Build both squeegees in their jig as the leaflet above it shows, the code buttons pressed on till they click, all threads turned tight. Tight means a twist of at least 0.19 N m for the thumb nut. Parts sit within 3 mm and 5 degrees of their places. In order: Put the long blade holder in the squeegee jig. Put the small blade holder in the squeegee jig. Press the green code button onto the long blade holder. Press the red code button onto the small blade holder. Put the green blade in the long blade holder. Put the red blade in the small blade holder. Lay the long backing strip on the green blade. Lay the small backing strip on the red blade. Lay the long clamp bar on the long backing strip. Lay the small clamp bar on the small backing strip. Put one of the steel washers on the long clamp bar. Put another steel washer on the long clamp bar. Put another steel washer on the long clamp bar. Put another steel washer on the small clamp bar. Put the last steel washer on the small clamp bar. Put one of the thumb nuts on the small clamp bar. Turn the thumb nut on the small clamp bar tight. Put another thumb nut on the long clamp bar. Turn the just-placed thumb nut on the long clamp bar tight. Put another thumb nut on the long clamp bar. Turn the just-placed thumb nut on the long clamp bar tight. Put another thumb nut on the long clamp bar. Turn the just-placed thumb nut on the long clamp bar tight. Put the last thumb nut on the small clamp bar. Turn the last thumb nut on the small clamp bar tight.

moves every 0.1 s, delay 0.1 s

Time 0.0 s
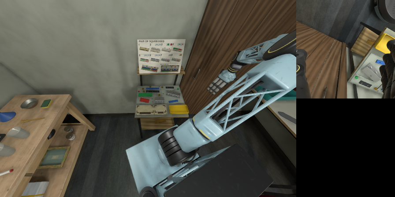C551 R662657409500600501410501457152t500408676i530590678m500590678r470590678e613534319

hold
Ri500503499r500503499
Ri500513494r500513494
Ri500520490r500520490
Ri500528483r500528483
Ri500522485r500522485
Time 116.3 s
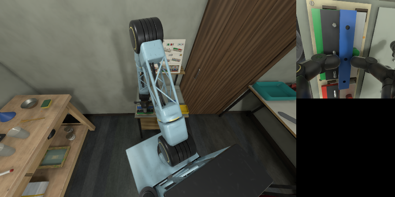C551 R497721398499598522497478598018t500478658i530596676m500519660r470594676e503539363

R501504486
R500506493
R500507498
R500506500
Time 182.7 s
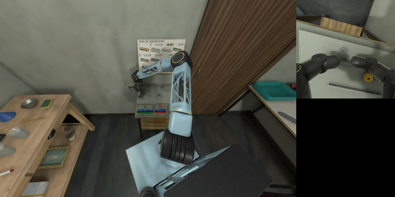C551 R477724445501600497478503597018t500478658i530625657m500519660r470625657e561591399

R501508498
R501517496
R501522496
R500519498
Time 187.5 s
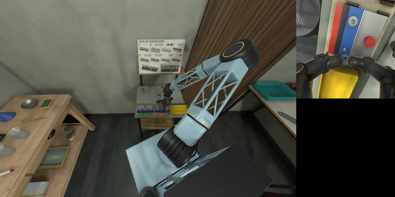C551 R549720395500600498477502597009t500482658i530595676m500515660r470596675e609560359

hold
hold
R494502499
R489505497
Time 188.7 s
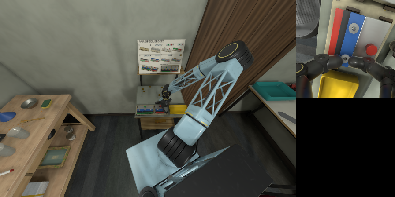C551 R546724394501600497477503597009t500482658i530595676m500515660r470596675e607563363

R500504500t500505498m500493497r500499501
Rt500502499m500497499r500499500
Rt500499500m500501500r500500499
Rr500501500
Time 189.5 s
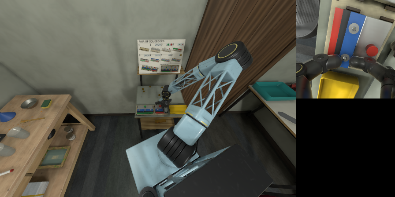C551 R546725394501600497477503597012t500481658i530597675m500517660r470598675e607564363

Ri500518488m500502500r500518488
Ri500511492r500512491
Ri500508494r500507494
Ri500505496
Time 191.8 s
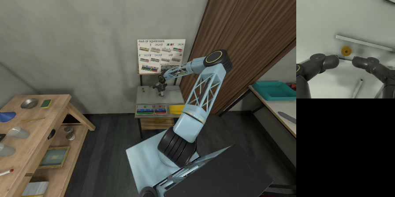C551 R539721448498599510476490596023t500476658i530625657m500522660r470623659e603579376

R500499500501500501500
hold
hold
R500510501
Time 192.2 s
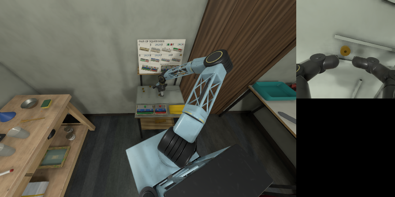C551 R539721448497599511476489596023t500476658i530625657m500522660r470624657e603579376

R500519502
R500523502
R500518502
R499510500
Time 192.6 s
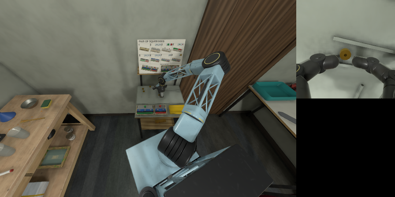C551 R540727449497599511476489596023t500476658i530625657m500522660r470624657e603583378

hold
R501500500
Rt500502500m500498500
Rt500505500m500495500
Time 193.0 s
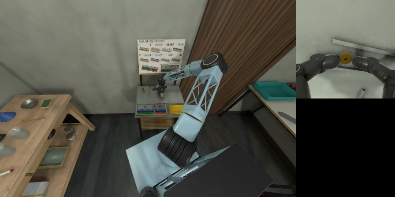C551 R539730449497599511476489596023t500476658i530625657m500522660r470624657e602585379

Rm500495500
Rt500504500m500496500
Rt500500499m500497498r500499501
Rt500501498i500497503m500495496r500495504
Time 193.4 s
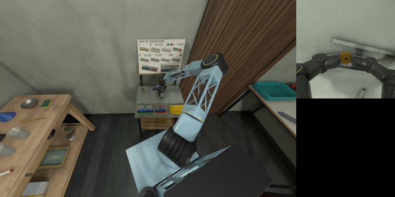C551 R540730449497599511476489596017t500479658i530625657m500520661r470624657e602585379

R500500500i500495504m500495497r500493506
R500496500t500503498i500494505m500494497r500492506
R500491500t500504499i500494505m500494498r500492506
R500487499t500505498i500492506m500493497r500492506
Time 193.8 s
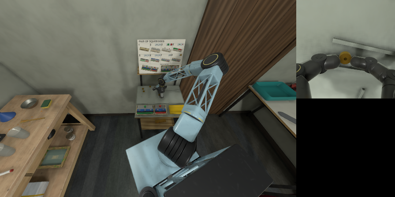C551 R540729449497599511476489596017t500478657i530619662m500519660r470617663e602584379

R500485499i500492506m500492497r500492505
R499483499t500505498i500493505m500491496r500492505
R499483498t500506497i500493505m500490495r500492505
R500488498i500493504r500492505
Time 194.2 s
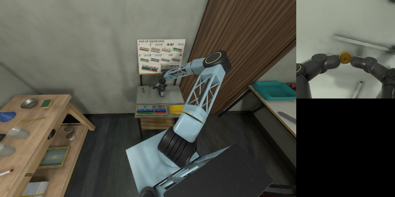C551 R539723449497599511476488596017t500478658i530611668m500519660r470607670e603580377

Rr500492505
Ri500496502r500493503
Ri500494503
R500500498500499500500i500494503r500497501
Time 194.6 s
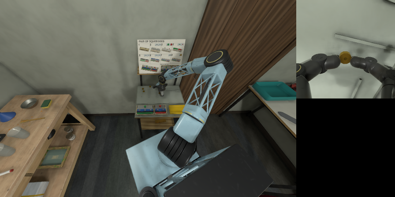C551 R540721448497599511476489596017t500478658i530604672m500519660r470599675e603578376

R502499487500495500500i500494503r500498501
R505498473500490499500i500495502
R508497455500483500500
R509497442500478500500
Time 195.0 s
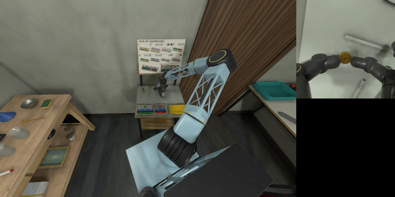C551 R541720441496599511466489593017t500478658i530597675m500519660r470595676e605577373

R511497435500476500500
R511496434500476500500
R510497435499476500500
R510497439499477500500
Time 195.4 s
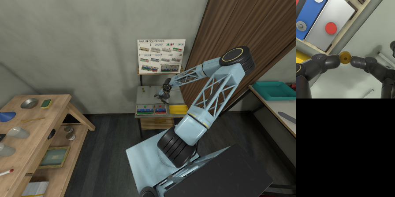C551 R545719415493599510437488577017t500478658i530595676m500519660r470595676e614568361

R508498451499482501500
R506498466499488501500
R503500483499494500500e507499491
R501500495
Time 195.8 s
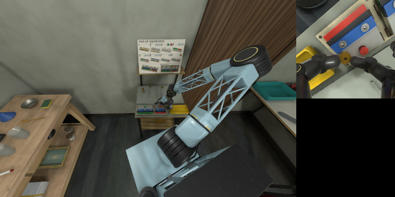C551 R548718397490599508421487560017t500478658i530595676m500519660r470595676e619562351

hold
R500500500
R499501498
R495503494
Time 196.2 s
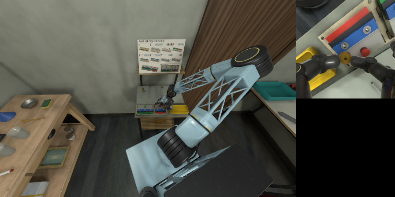C551 R548718397490599507421488560017t500478658i530595676m500519660r470595676e620563350

R492505490
R493507493
R497506498
R500504500500505500500
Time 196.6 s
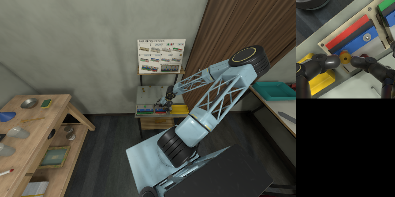C551 R546720394491599507421488560017t500478658i530595676m500519660r470595676e619564352

R500502500500512500500e505506500
R500502499500522500500e511512498
R500502499500530500500
R500501500500534500500e506510501
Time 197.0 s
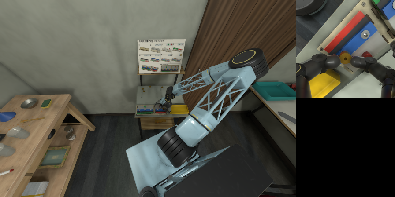C551 R546721394492599509436488576017t500478658i530595676m500519660r470595676e621567352

R499501500500534500500
R500501500500530500500
R500500500500518500500e503506502
hold
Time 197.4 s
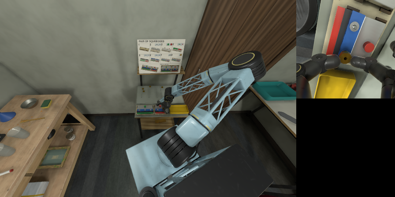C551 R546722394497599512475488596017t500478658i530595676m500519660r470595676e622570353

Ri500499500r500499500
hold
Rm500491495
Rm500490495e497496501
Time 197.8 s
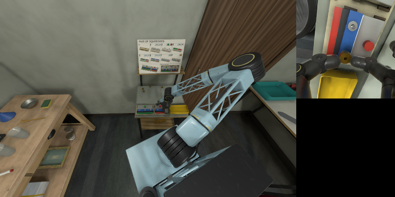C551 R546722394497599512477488597017t500478658i530594676m500519660r470594676e623571353

Re487487504
Rt500505498m500491496e478479507
Rt500504499i500500501m500493497e474476508
Ri500501500r500502500e473477508
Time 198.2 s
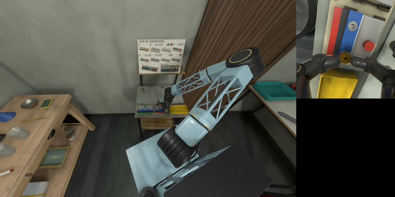C551 R546722394497599512477488597017t500478658i530594676m500519661r470594676e619567355

R500500499t500504498m500492496r500501500e472478508
Rt500503499m500494497e472480508
Ri500503498r500503499e472481508
Ri500505498r500505498e472483508
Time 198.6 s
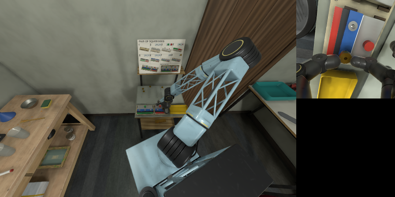C551 R546722394497599512477488597017t500479658i530595676m500519661r470595676e608558358

Ri500505498e472484507
Ri500504498r500503498e472485507
Re472486507
Re473487506
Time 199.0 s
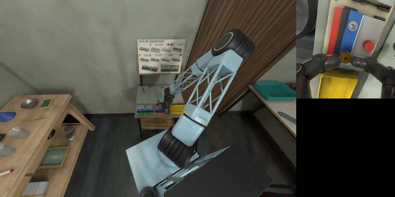C551 R546722394497599512477488597017t500479658i530600674m500519661r470600674e596551361

Rr500501499e473489506
Ri500501500r500501499e473490506
Ri500499500r500500501e474491506
Ri500499500r500501500e475492505
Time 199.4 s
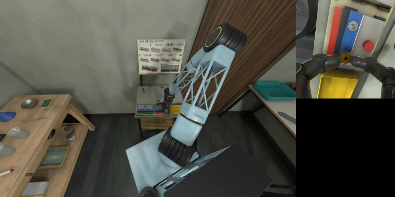C551 R546722394497599512477488597017t500479658i530602673m500519661r470601673e586546364

Ri500499500e476493505
Ri500502499e477494504
Re478495504
Re480495503
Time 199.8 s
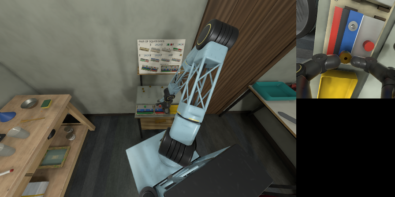C551 R546722394497599512477488597017t500479658i530601673m500519661r470602673e576543365

Re482496503
Rt500502499m500495497e483497503
Rt500501500m500498499
Rt500499500m500501500
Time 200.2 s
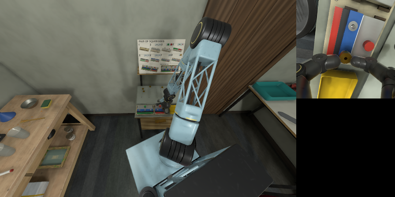C551 R546722394497599512477488597017t500479658i530602672m500519661r470602673e568541366

hold
Rt500498500m500501500
Rm500502500
Rt500497500i500504498m500503500r500504498
Rt500498500i500512493r500513492
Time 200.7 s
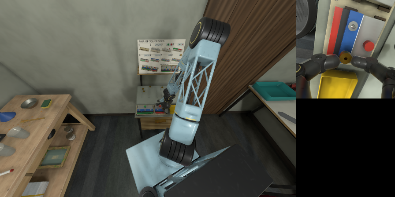C551 R546722394497599512477488597020t500477658i530602672m500521661r470602673e568541367

Ri500517489m500502499r500516489
Ri500516489r500514490
R500500500500499500500i500511492r500511491
R500500500500486500500i500506495r500507494
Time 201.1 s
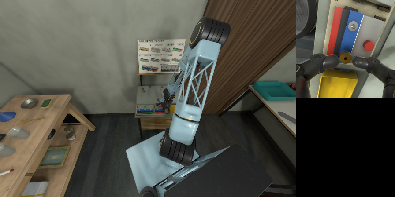C551 R546722394497599512477488597024t500475658i530620661m500523660r470618662e568541367

R500500500499469500500r500505496
R500500500499459500500i500501499
R500500500500457500500i500503497
R501500499500457500500i500504496
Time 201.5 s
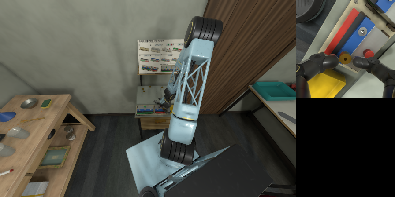C551 R546722394492599509438488578024t500475658i530622660m500523660r470625657e561540368

R502500499500457500500
R499500500500456500500i500504496
R500500500500457500500i500503497e489501504
R501500500500457500500
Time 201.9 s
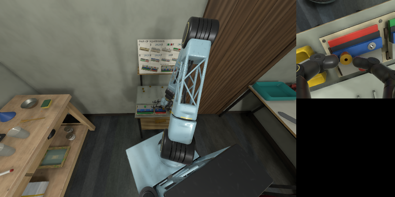C551 R546722394488599503404488526024t500475658i530622660m500523660r470625657e558540369

R500500500500458499500
R500500500500471499500
R500500500500488500500i500503497
hold
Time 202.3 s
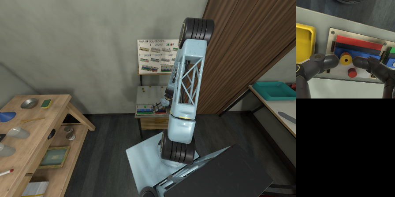C551 R546722394489599497403489477024t500475658i530621660m500523660r470625657e555541370

hold
R499500501i500503497
R498500502t500502500i500505496m500498500
R499500502t500505500m500495500
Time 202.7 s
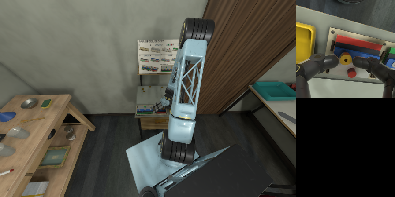C551 R546722394489599497403488477024t500475658i530619662m500523660r470625657e555541370

hold
Rt500504500m500495500
Rt500499499m500499499
Rt500502498i500499500m500495497r500498502
R500501500500503500500i500497503m500494496r500495504
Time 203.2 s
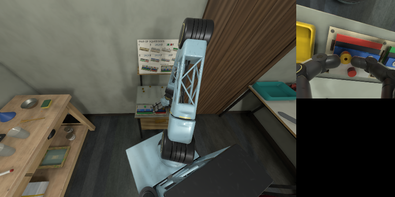C551 R546722394489599497403488477017t500478658i530623659m500519661r470625657e554541370

R500500500500520500500t500504498i500496504m500492497r500493506
R500499500500539500500t500505498i500497503m500492496r500494505
R499499500500549500500i500496503m500491496r500492506
R499499500500551500500t500506497i500496503m500490495
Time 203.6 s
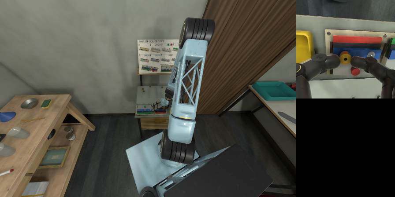C551 R546722395488599501401488504017t500478658i530618663m500519660r470619662e555541370

R499499500500550500500t500507497i500496503m500489495r500494504
R499499500500550500500i500495504m500489494r500493504
R499500500500550500500i500495504m500488494r500492505
R499500500500550500500t500508496m500487493r500492505e516502497
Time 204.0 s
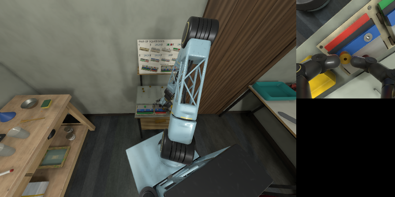C551 R546722395491599507423489563017t500478658i530613666m500519660r470612667e558540368

R499500500500550501500r500492505
R499500501500550501500m500488493r500493504
R499500501500550500500
R499500501500550500500i500500499m500488494r500497501e516506501
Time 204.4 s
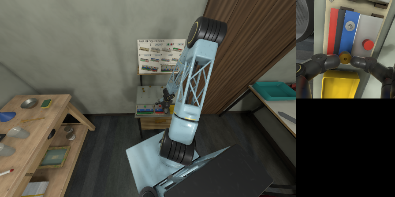C551 R546722394499599511494489599017t500478658i530608670m500518660r470601674e565541367

R499500501500550500500r500498501
R499500501500550501500r500497501e508505503
R499500502500550500500
R499500502500550500500
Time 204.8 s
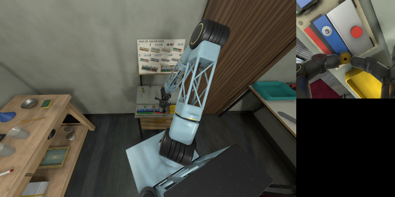C551 R545722394507599509554489584017t500478658i530604673m500518660r470598675e569543368

R499500502500550500500e500504503
R499500502500550500500t500507497i500505497m500489494r500499500
R499500502500550500500
R500500502500550500500
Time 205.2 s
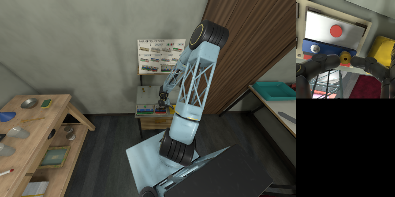C551 R546722394511599502598488518017t500478658i530603674m500519661r470595676e570545369

R500500502501550500500t500506497
R500500502501550500500
R500500502500550500500
R500500502500546500500
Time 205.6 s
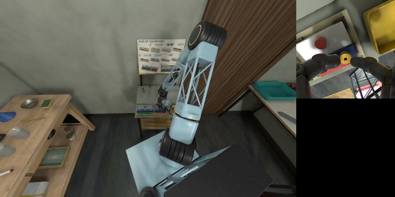C551 R546722394510599494585488448017t500479658i530606671m500519661r470594676e568545370

R501500502500530500500
R500500502
hold
hold
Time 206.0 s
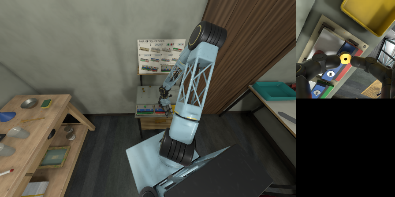C551 R546722394507599490553488416017t500479658i530606671m500519661r470594676e569545370

Rt500503499m500494497
Rt500500501i500501500m500499500
Rt500499500m500501500
hold
Rt500498500i500500501m500501500
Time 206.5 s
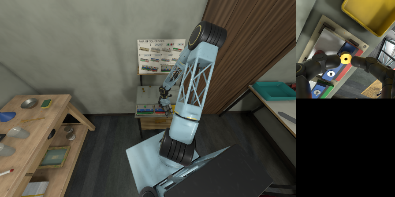C551 R546722394507599490554488417018t500478658i530606671m500520661r470594676e569545370

Rt500498500i500498502m500501500
Rt500497500i500499501m500503500
hold
Ri500508495r500511494
Ri500512491m500500499r500520489
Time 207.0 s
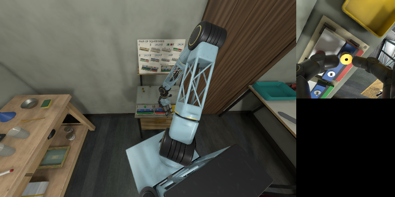C551 R546722394507599490554488417023t500476658i530606672m500522661r470594676e569545370

R500500499500489500500i500509493
R500501498500470500500r500514491
R501501497500455500500i500512490r500512491
R501501498500450500500r500510492
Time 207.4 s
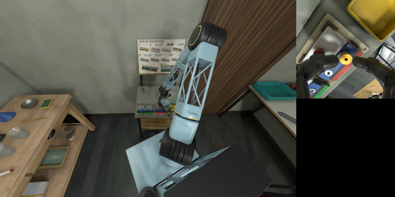C551 R546722394508599491563488423024t500475658i530612667m500522660r470613666e569545370

R500500498500450500500
R500499499501450500500i500508493r500503497
R501499499501450500500i500505496
R501500500500450500500i500504496r500501499
